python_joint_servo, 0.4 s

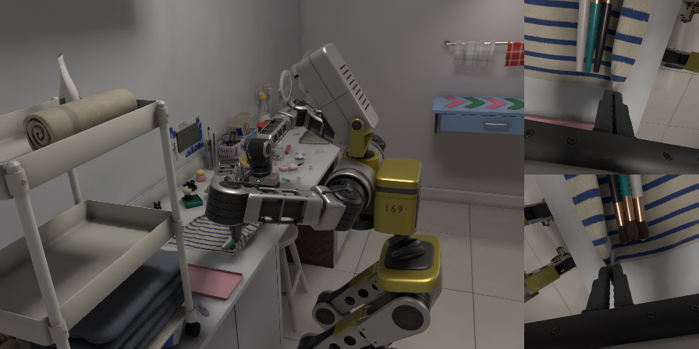R joints 110 22 -101 111 106 -80 -1, 361 -35 828, 0 0 -100, 100 -7 0, 7. L joints 113 46 -107 119 104 -82 -24, 371 160 829, 0 0 -100, -100 7 0, 2. Torso joints 235. Base. Camera -159 1219 1492, 35 -86 -37, -93 -36 -6
right.servo_j([1.912, 0.387, -1.770, 1.931, 1.845, -1.405, -0.013])
right.gripper.move(0.007)
left.servo_j([1.978, 0.802, -1.868, 2.084, 1.819, -1.436, -0.421])
left.gripper.move(0.002)
torso.move(0.235)
base.move(0.000, 0.000, 0.000)

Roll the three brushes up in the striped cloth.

right.servo_j([1.910, 0.377, -1.785, 1.821, 1.855, -1.418, -0.112])
left.servo_j([1.978, 0.750, -1.884, 1.959, 1.835, -1.434, -0.500])
left.gripper.move(0.000)
